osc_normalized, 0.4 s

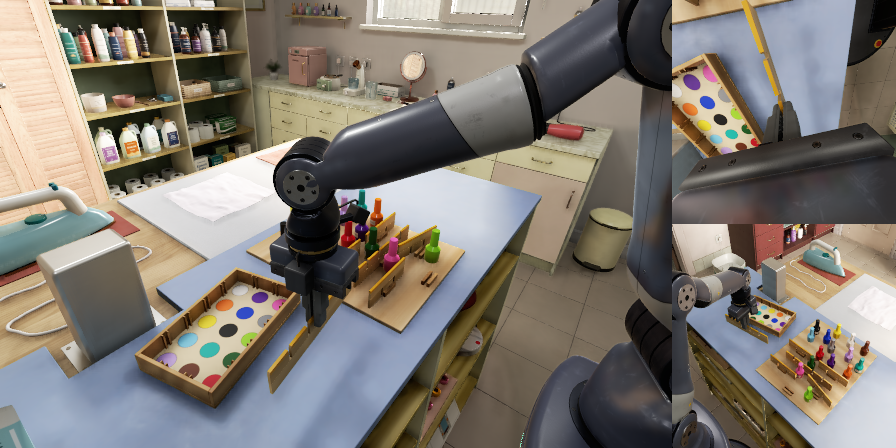R 471 204 103, -1 -3 -100, -98 -18 1, 3. Base. Camera 205 499 492, 53 -68 -51, -78 -63 2

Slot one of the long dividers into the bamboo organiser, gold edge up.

[0.552, 0.194, 0.002, -0.002, -0.010, 0.061, 1.00, 0.000, 0.000, 0.000]
